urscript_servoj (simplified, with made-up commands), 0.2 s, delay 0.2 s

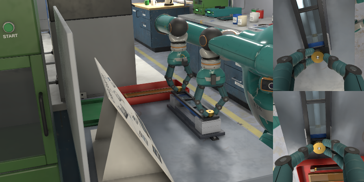R joints 88 101 -37 141 112 -93 87, 336 -274 910, 1 0 -100, 94 -34 1, 19, tips 0 -19 145, 12 16 146, -12 18 147. L joints 122 40 -67 105 -81 98 -120, 426 -17 906, 0 0 -100, -84 55 0, 16, tips 0 17 145, 12 -16 146, -12 -16 146. Torso joints 351. Base. Camera 1183 711 1334, -52 -79 -32, -83 56 -6
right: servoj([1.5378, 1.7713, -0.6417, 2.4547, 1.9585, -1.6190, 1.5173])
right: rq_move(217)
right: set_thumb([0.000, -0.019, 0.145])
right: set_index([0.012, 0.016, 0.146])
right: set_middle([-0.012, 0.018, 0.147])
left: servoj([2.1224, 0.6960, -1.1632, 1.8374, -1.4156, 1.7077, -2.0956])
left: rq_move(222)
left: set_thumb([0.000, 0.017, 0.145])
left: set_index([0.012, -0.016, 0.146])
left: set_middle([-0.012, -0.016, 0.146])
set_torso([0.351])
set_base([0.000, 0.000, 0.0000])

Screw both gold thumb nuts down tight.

right: servoj([1.5476, 1.7687, -0.6507, 2.4543, 1.9591, -1.6223, 1.9009])
right: rq_move(252)
right: set_thumb([0.000, 0.000, 0.137])
right: set_index([0.012, 0.002, 0.141])
right: set_middle([-0.012, 0.002, 0.141])
left: servoj([2.1245, 0.6964, -1.1606, 1.8368, -1.4134, 1.7097, -2.1030])
left: rq_move(251)
left: set_thumb([0.000, -0.007, 0.133])
left: set_index([0.012, 0.005, 0.135])
left: set_middle([-0.012, 0.002, 0.138])
set_base([0.000, 0.000, -0.0002])
